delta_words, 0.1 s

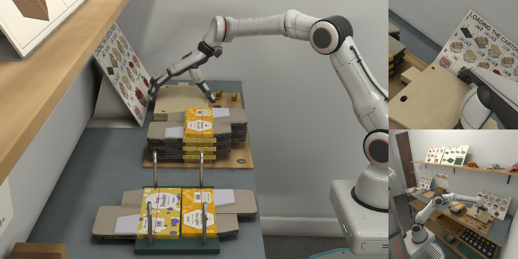R -36 718 1770, 0 100 -4, -100 0 1, 136, tips 21 -41 160, 30 173 160, 6 173 160, -18 174 155, -41 170 128. Base. Camera 759, 0 42 91, 100 -1 0

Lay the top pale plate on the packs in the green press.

R right 0t500513507i500489510m500488510r500488510l501488511 B500500500
